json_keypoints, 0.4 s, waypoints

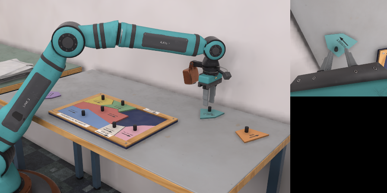R 571 -734 54, 0 1 -100, -98 19 1, 38. Camera -720 -1169 586, 81 46 -36, 50 -87 0
{"arm": {"points": [571.5, -734.7, 173.7, 599.3, -739.4, 53.5, 542.7, -728.5, 53.9]}}

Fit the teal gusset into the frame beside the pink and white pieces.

{"arm": {"points": [578.6, -738.8, 141.0, 606.8, -743.8, 21.0, 550.2, -733.0, 21.1]}}
